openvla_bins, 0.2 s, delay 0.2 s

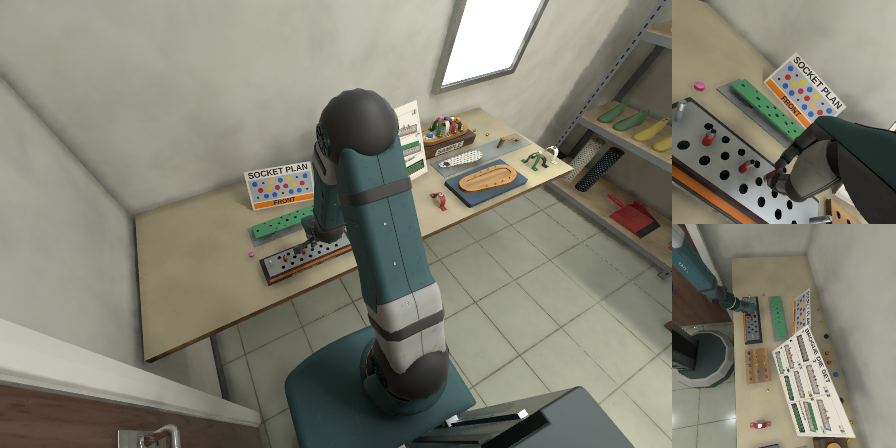R -79 55 902, -1 60 80, -39 -74 55, 1, tips 16 35 124, 17 57 125, 6 45 63. Base. Head -23 52. Camera 1621, 0 -62 -79

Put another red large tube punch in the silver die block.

128 128 128 128 128 128 0 128 128 128 128 128 128 128 128 128 128 128 128 128 128
